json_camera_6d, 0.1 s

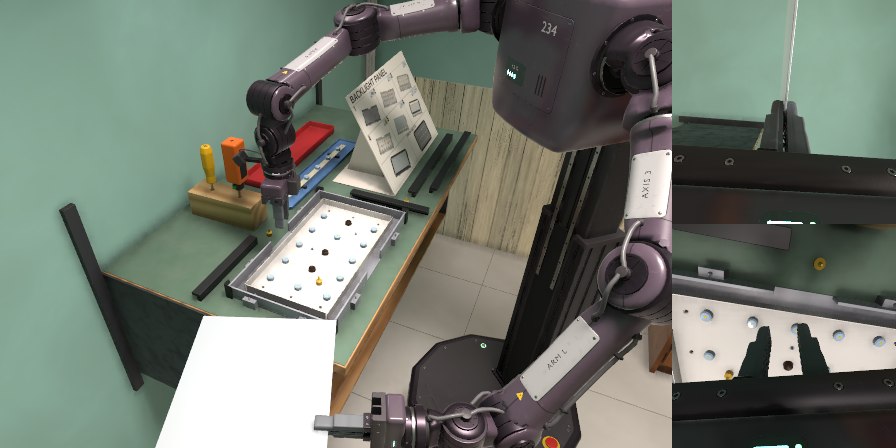R -124 -12 1135, 0 81 59, 20 -58 79, 26. L -21 303 746, -100 -2 5, -1 -80 -60, 1. Base. Camera 755, -1 -81 -59
{"right": {"position": [-0.124, -0.012, 1.135], "rotation": [-0.980, -0.115, 0.164, 0.200, -0.581, 0.789], "gripper": 0.026}, "left": {"position": [-0.021, 0.303, 0.746], "rotation": [-0.052, 0.595, -0.802, -0.009, -0.804, -0.595], "gripper": 0.001}, "base": [0.000, 0.000, 0.000]}

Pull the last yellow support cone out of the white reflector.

{"right": {"position": [-0.098, 0.009, 1.106], "rotation": [-0.999, -0.022, 0.039, 0.044, -0.592, 0.805], "gripper": 0.026}, "left": {"position": [-0.020, 0.302, 0.746], "rotation": [-0.052, 0.594, -0.803, 0.000, -0.804, -0.595], "gripper": 0.000}, "base": [0.000, 0.000, 0.000]}
